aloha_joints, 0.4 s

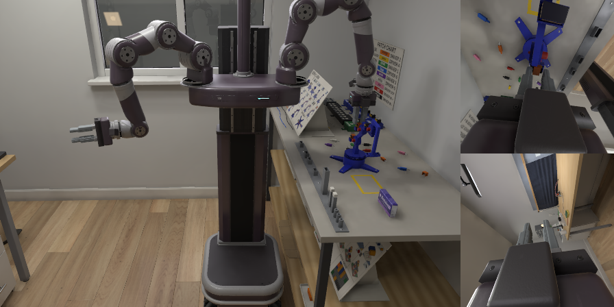R joints 51 57 36 100 18 -103 99, 302 -602 250, 35 -94 0, 8 3 -100, 26. L joints 88 8 52 104 -19 15 -68, 51 478 212, -8 2 -100, 3 -100 -2, 21. Torso joints 858. Base. Camera 1479 -42 725, -91 -1 -42, -1 100 -1
[1.538, 0.145, 0.914, 1.811, -0.327, 0.267, -1.191, 0.23, 0.897, 1.000, 0.637, 1.737, 0.321, -1.792, 1.729, 0.27, 0.858, 0.000, 0.000, 0.000]

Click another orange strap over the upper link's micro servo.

[1.503, 0.094, 0.964, 1.772, -0.471, 0.337, -1.024, 0.23, 0.897, 1.000, 0.637, 1.737, 0.321, -1.793, 1.729, 0.27, 0.858, 0.000, 0.000, 0.000]
